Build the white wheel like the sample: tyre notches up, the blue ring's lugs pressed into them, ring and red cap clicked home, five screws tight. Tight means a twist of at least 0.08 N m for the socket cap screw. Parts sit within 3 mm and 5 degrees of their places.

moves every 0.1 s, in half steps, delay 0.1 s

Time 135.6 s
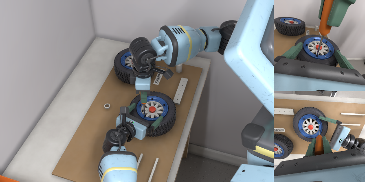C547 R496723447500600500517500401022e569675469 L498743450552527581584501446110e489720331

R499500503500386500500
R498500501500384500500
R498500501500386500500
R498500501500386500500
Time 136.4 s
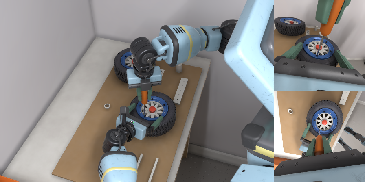C547 R496723447499600500594501535022e569674469 L498743450552527581584501446110e489720331

R498500501502386499500
R498500501500384500500
R500500500500384500500
R500502500501394502500
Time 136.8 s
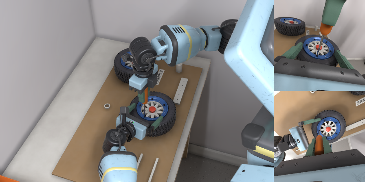C547 R495723447500600500533500594022e569674469 L498743450552527581584501446110e489720331

R498508501500434500500
R499516503500484500500
R500512500500544500500
R499506503500590500500
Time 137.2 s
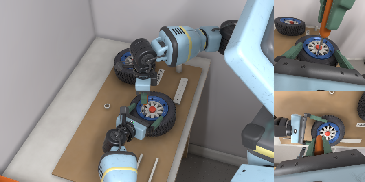C547 R496725447500600500528501596022e569675469 L498743450552527581584501446110e489720331

R499506503499610498500
R499506503499612498500
R498506501502614499500
R500506500502614499500
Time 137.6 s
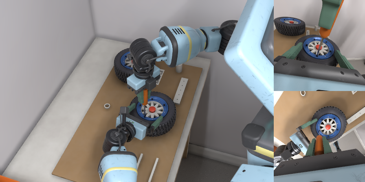C547 R495725447500600500590500543022e569675469 L498743450552526581584501446110e489720331

R501506502500614500500
R499506503498614501500
R499506503500612500500
R498506501500614500500
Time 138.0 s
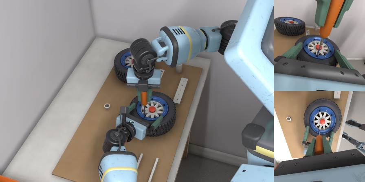C547 R496725447500600500596500470022e569675469 L498743450552526581584501446110e489720331

R498506501500614500500
R499506503500614500500
R499506503500614500500
R498506501500614500500
